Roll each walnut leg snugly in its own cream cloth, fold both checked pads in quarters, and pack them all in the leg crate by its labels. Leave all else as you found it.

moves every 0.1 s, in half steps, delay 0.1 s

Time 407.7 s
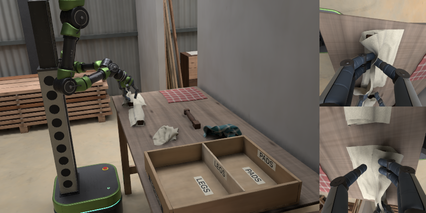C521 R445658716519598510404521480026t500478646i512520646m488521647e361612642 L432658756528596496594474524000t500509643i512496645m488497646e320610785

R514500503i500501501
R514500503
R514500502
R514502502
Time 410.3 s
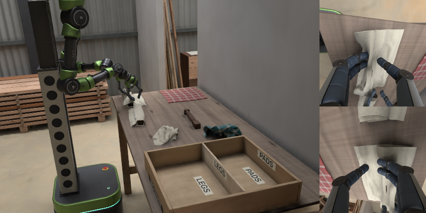C521 R452659718519598510404521480017t500483645i512518646m488517646e364613648 L432658756528596496594474524019t500519645i512483647m488483646e320610785

hold
R500498500t500499500
hold
R502496501
L500500500
R501496503
R500494504 L502500501
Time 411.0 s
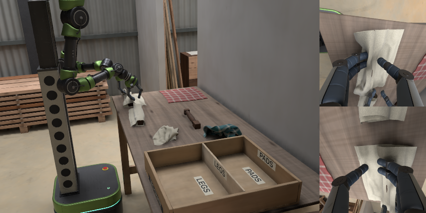C521 R452658718519598510404521480020t500481646i512519647m488518647e364613648 L432658756528596496594474524020t500519645i512482647m488482646e320610785

R500492504 L502498501
R501490509 L504496500
R502486512 L506494500
R500486515 L508492501
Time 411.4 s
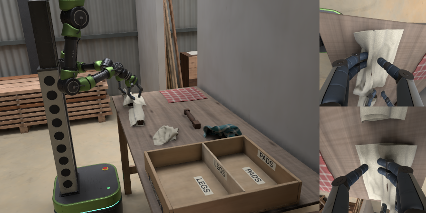C521 R452657719519598510404521480020t500481646i512519647m488518647e365614648 L433658756528596496594474524020t500519645i512482647m488482646e320610784

R500486517 L508490501
R497488518 L506486500
R496490520 L506482500
R496492520499500504500 L506482500499500504500
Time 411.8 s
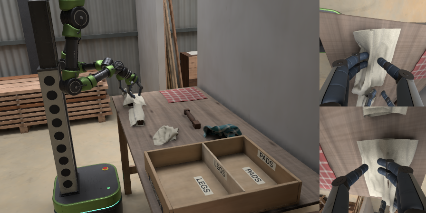C521 R453655722519598510404521480020t500481646i512519647m488518647e367614650 L434657756528596496594474524020t500519645i512482647m488482646e321611783

R497496518498498510500 L511488500498500510500
R497498518499498519500 L514494502496502520500
R499502519497496529500 L519498501492502531500
R499504519497496535500 L525502502491504539500
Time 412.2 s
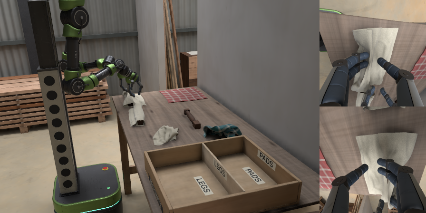C521 R452654725515598509404516479020t500481646i512519647m488518647e370615653 L436655756523597495595479524020t500519645i512482647m488482646e325612781

R499506519496496537500 L530504501490504541500
R498508516497496535500 L530504501491504539500
R497508514498496532500 L525506502493504534500
R496506511498496525500 L521506502493502527500
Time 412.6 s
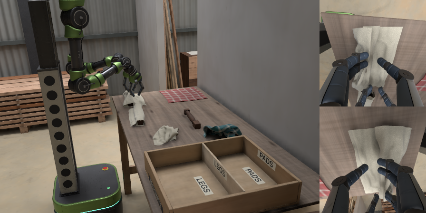C521 R451656728494600507403496477020t500481646i512519647m488518647e377617661 L440656757500599489597502523020t500519645i512482647m488482646e339616775

R494504509499498519500 L514506502496502520500
L508504501497500514500
R497500501500500506500
R498500499 L502500501499500502500
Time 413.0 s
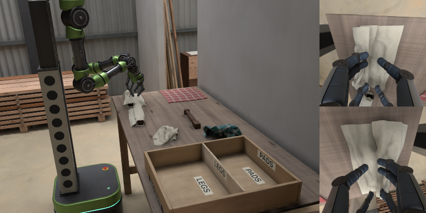C521 R451657730482598506404484475020t500481646i512519647m488518647e381617665 L443657757487598486596516521020t500519645i512482647m488482646e350617773

hold
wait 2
R498500499 L498500499
R498502499499500502500 L501502498499500502500
R500506500499500504500 L503506499500502504500
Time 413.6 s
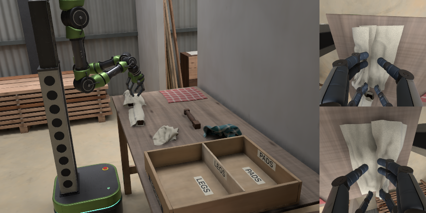C521 R451657730481598506405483475020t500481646i512519647m488518647e382617666 L443657757486598486596517521020t500519645i512482647m488482646e351617772

R500508500500500506500 L504508500500502506500
R500512500499500508500 L504512501499502508500
R500514500499500508500 L504512501497502507500
R500514500497500507500 L504514501497502507500
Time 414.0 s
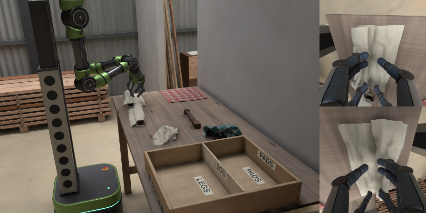C521 R451659730477597505405479476020t500481646i512519647m488518647e383617667 L444659757482597486596521520020t500519645i512482647m488482646e353617772

R500514500497500507500 L502514501499502508500
R500514500499500508500 L503514499499502508500
R498516499499500508500 L501516498499502508500
R498516499499500508500 L500516500497502507500
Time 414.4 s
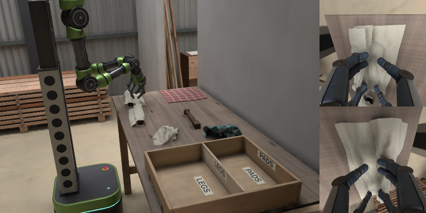C521 R451661730472596504407474476020t500481646i512519647m488518647e385617668 L445661757477596485595526519020t500519645i512482647m488482646e356617772

R498518499497500507500 L498518499497502507500
R496516499498500506500 L496518499498502506500
R496516500498500506500 L494518498500500506500
R494514500500500504500 L496514499
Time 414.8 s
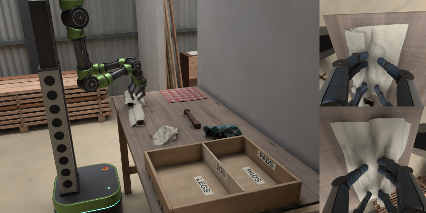C521 R451664730468595503408470476020t500481646i512519647m488518647e386617669 L445664757473595484594530517020t500519645i512482647m488482646e358617772

R496510499 L496510499500500504500
R496506499
hold
hold
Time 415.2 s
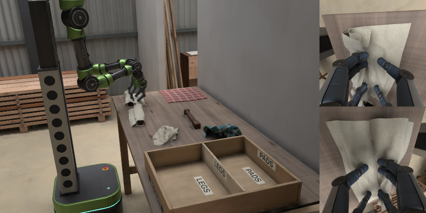C521 R450666730467594503408468476020t500481646i512519647m488518647e386617669 L444666757470594484593532517020t500519645i512482647m488482646e359617771

hold
Li500499500
hold
R500500500499500497500t500492500i500507499m500507500 L500500500500500496500t500508500i500491500m500492500
R504500500502500490500t500483500i500518499m500515500 L502500501503498488500t500516500i500480500m500484500
R506500500504502484500t500477500i500523499m500517500 L504500500502498484500t500521500i500475499m500482500
R506502500504502484500t500477500i500514500 L506502500504498484500t500521500
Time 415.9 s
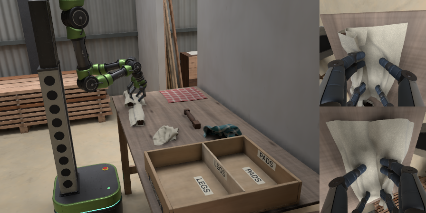C521 R451666730469595503407471476037t500474645i512528646m488527647e386617669 L445666757474595484594529518037t500526645i512471647m488472647e358617772

R506504502503502488500t500480499 L506504500503500488500t500518500i500487499
R508504501502500490500t500484499 L508504501502500490500t500515500
R508504501501500492500t500487500 L508504501501500492500t500513500
R510504502500500494500m500501500 L507504503501498492500t500507500m500501500
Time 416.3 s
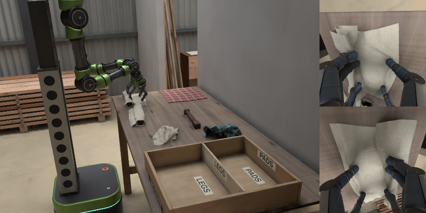C521 R452666730477597505405479476062t500458644i512537646m488536647e384617667 L446666757481597485596522519062t500540644i512458645m488463646e355617772

R508502501502502494500t500500501i500499500m500498499 L507504503t500496501i500503501m500503500
R508502501502502494500t500507501i500496500m500495499 L506502502502498494500t500490500i500507501m500506500
R508502501t500510500i500494500m500493499 L506502502t500489500i500508501
R506500500500500496500t500509500 L504502501501500496500t500491499i500507500m500505499
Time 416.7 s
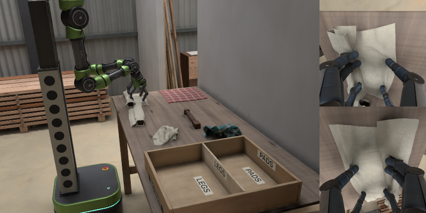C521 R454666731480598506404482477057t500460645i512535646m488533646e383617667 L448666758485598486596518520055t500536645i512461646m488467646e354617772

R504500501500500496500t500506500i500496500m500496500 L504500500501500496500t500495500i500505500m500504500
Ri500497500m500497500 Li500504500m500503500
R500500500i500497500 L500500500
L498502499m500502500
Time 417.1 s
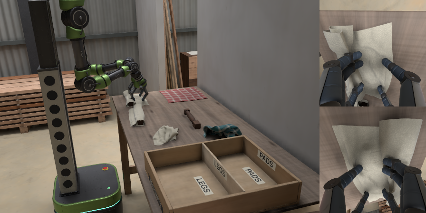C521 R455666731482598506404484477044t500468645i512531646m488528646e383617667 L449666758486598487597516520043t500529645i512468646m488471646e354617772

R498502499
L498502499
hold
Lt500500501
Rm500500501
Rt500499501
hold
Li500501500
Rm500499500
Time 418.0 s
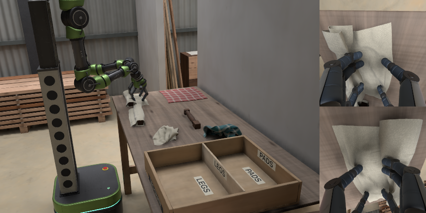C521 R455666731483598506404485477043t500468645i512529646m488528647e383617666 L449666758487598487597516520041t500529645i512469646m488473646e354617772

Rt500500501
Rt500501500
Rm500499500
Ri500499500
Rt500501500i500498500m500498500 Lt500499500i500501500m500501500
R498498499t500504499i500496500m500496499 L498498499t500496499i500504500m500504500
R501494498t500507498i500494499m500494498 L497494501t500493498i500506499m500506499
R501488496t500507499i500494499m500494499 L499490502500500500500t500493498m500506499
R505484493t500506499i500495499m500495499 L499488504501500498500t500494499i500505499m500505499
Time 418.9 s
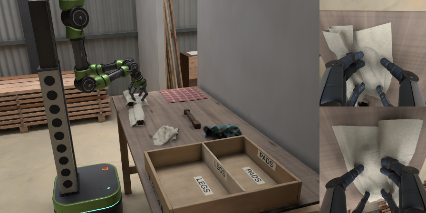C521 R455666731482598506404484477035t500473644i512526646m488523646e383617667 L449666758487598487597516520034t500525644i512472646m488476646e354617772

R508488490500500496500t500498501i500502501m500504501 L500490506504498495500t500504502i500500501m500496501
R508494490499500493500 L500494506505498493500
hold
R501498496t500499501m500503501
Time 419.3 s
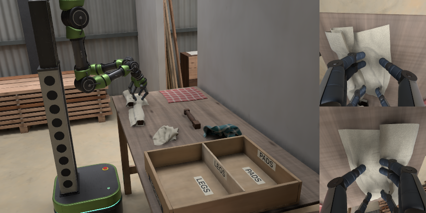C521 R456664729484599506404486477032t500475645i512524646m488523646e383617666 L449665759489599488597514521032t500525645i512474646m488476646e353617772

hold
hold
R501500498
R504500495499500497500 L499498502503500499500
R510500491499498493500 L500498506504498495500
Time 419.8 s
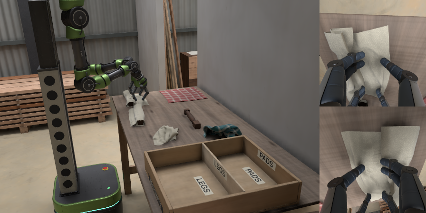C521 R457664729485599506404487477035t500473645i512525646m488526647e382617666 L449665759490599489597512521035t500526646i512474647m488474646e352617772

R515498489497498490500 L503498510507498494500
R518498488496498490500 L503500510507496492500
R518498488496498490500 L503500510509496493500
R515500489496498490500 L501500507509496493500
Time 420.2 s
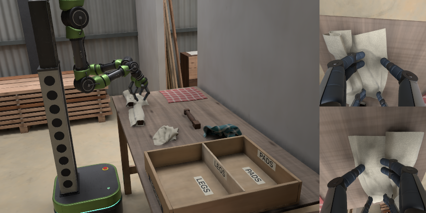C521 R460664727490599504403491476035t500473645i512525646m488526647e382617666 L450665761493599492597508523035t500526646i512474647m488474646e351617772

R512500487496498488500 L501500507509498493500
R509502489494496487500 L500500506510498491500
R506502490496496488500 L498500506507498492500
R504506491 L498504506507498494500
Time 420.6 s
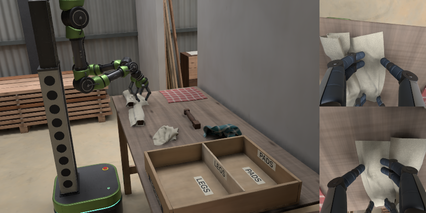C521 R462665725497600501403497475035t500473645i512525646m488526647e381617665 L450665762498600498597503525035t500526646i512474647m488474646e350617772

R501512492498500495500 L498510506504498495500
R500514494499500497500 L499514504
R500514496 L497514503
L497508501
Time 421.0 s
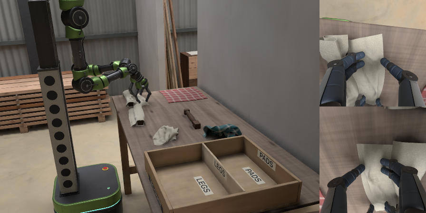C521 R463666724500600500403500474035t500473645i512525646m488526647e380617664 L450667763500600500597500526035t500526646i512474647m488474646e348617773

hold
L498500499
R498500499
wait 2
L498500499
R498502499 L498502499
L498504499
hold
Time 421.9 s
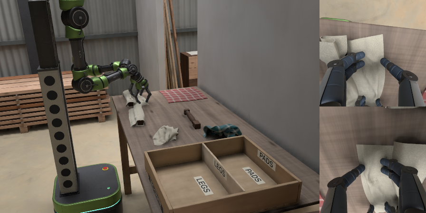C521 R463667724500600500403500474035t500473645i512525646m488526647e380617664 L450667763500600500597500526035t500526645i512474647m488474646e348617773

L498504499
R498504499
Rt500499500 Lt500501500
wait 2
Rt500505500i500495500m500495500 Lt500496500i500505500m500505500
R499502502
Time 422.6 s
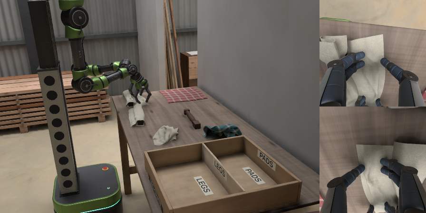C521 R463668724500600500403500474035t500473645i512525646m488525647e380617664 L450668763500600500597500526035t500527645i512474646m488474646e348617773

Rm500495500 Lt500495500
Rt500505500i500495500m500495500 Lt500496500i500504500m500504500
Rm500495500 Lt500496500i500504500m500504500
Rt500504500i500495500m500495500 Lt500496500i500504500m500504500
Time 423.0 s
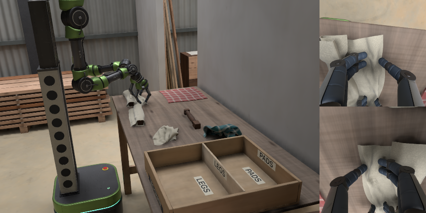C521 R463668724500600500403500474023t500479645i512519646m488520647e380617664 L450668763500600500597500526025t500521645i512480646m488479646e348617773

R498504499t500504500i500495500m500495500 L498502499t500496500i500504500m500504500
Rt500504500i500495500m500495500 Lt500496500i500504500m500504500
R498502499t500504500i500495500m500495500 L498504499t500496500i500504500m500504500
Rt500504500i500496500m500495500 Lt500496500i500504500m500504500
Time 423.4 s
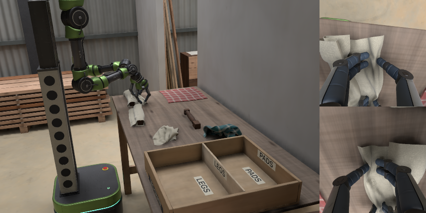C521 R463668724500600500403500474013t500484645i512514646m488514646e380617664 L450668763500600500597500526016t500517645i512484646m488484646e348617773

Rt500504500i500496500m500495500 Lt500496500i500504500m500504500
R498504499t500504500i500496500m500495500 Li500504500m500504500
Rt500504500i500496500m500495500 L498502499t500497500i500504500m500504500
Rt500504500i500496500m500495500 Lt500497501i500504501m500504501
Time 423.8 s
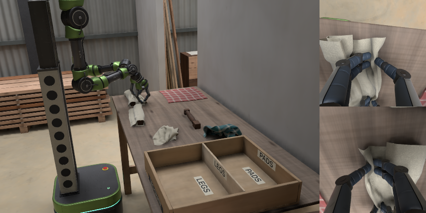C521 R463668724500600500403500474003t500489645i512509646m488509646e380617664 L450668763500600500597500526007t500512645i512489646m488488646e348617773

R498502499t500504500i500496500m500495500 L498504499t500497501i500504501m500504501
Ri500496500m500495500 L498504499t500496500i500505500m500505500
Rt500504500i500496500m500495500 L498504499t500495500i500506500m500506500
R498504499t500504500i500495500m500495500 Lt500495500i500505500m500506500
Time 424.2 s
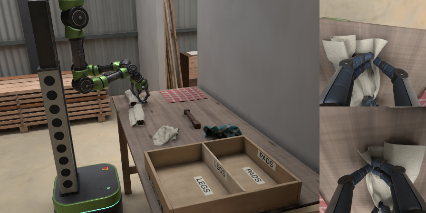C521 R463667724500600500403500474000t500492645i512505647m488505647e380617664 L450667763500600500597500526000t500508645i512494647m488493647e348617773

Rt500501500i500499500m500499500 Lt500495500i500505500m500506500
R498504499t500505498i500496498m500495498 Lt500498499i500503499m500503499
Rt500509496i500493497m500492497 L498504499t500493497i500506497m500506497
Lt500491496i500508496m500508496
hold
